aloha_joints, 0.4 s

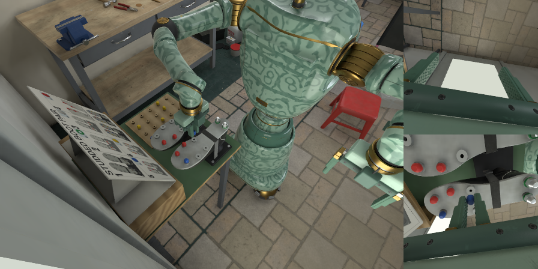R joints 102 16 -90 88 127 -111 14, 513 -39 184, 0 0 -100, -100 -5 0, 14. L joints 151 77 -122 111 153 -129 80, 407 412 307, 0 0 -100, 0 100 0, 110. Torso joints 269. Base. Camera 804 332 830, -38 -43 -82, -73 69 -2
[2.640, 1.343, -2.126, 1.940, 2.667, -2.255, 1.388, 1.00, 1.779, 0.287, -1.562, 1.531, 2.220, -1.936, 0.251, 0.13, 0.269, 0.000, 0.000, 0.000]

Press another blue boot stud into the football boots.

[2.639, 1.342, -2.126, 1.939, 2.667, -2.255, 1.388, 1.00, 1.751, 0.287, -1.566, 1.529, 2.186, -1.919, 0.240, 0.00, 0.269, 0.000, 0.000, 0.000]
